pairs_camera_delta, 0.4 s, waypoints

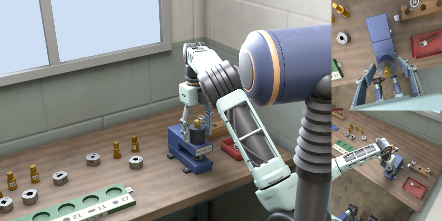R 106 75 1522, 6 90 44, 85 -27 45, 76. Base. Camera 862, -4 -90 -43

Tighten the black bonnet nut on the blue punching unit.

position x=-1 y=-26 z=-13 rotation rx=-0.2 ry=-3.9 rz=-1.9 | base forward=+0 left=+0 turn_left=+0.0
